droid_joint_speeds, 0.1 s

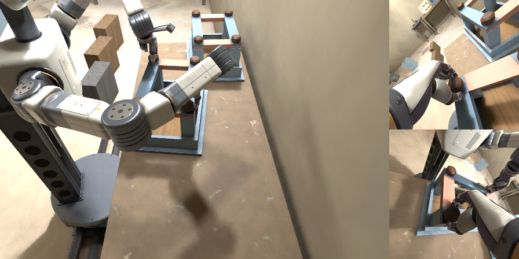R joints 102 43 -94 77 134 -103 -98, 516 -227 219, 0 0 -100, -73 68 0, 40, tips 14 20 124, 24 75 125, 7 75 125, -10 40 64, -21 39 58. L joints 132 13 -120 110 112 -98 159, 443 107 220, 0 0 -100, -18 -98 0, 40, tips 16 -20 124, 24 -75 125, 6 -75 125, -10 -40 64, -21 -40 58. Torso joints 550. Camera 380 -898 821, 16 67 -73, 97 -24 -1

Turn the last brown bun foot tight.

[0.19, 0.47, -0.20, 0.52, 0.09, 1.02, 1.30, 0.74, 0.000, 0.000, 0.000, -0.005, -0.022, -0.004, -0.009, -0.029, -0.009, 0.000, 0.000, -0.013, 0.000, 0.010, -0.016, 0.12, 0.35, 0.12, 0.67, -0.88, 0.41, -1.11, 0.74, 0.000, 0.000, 0.000, -0.009, 0.028, 0.000, 0.000, 0.022, -0.001, 0.000, 0.001, -0.022, 0.000, 0.000, 0.000, 0.005]
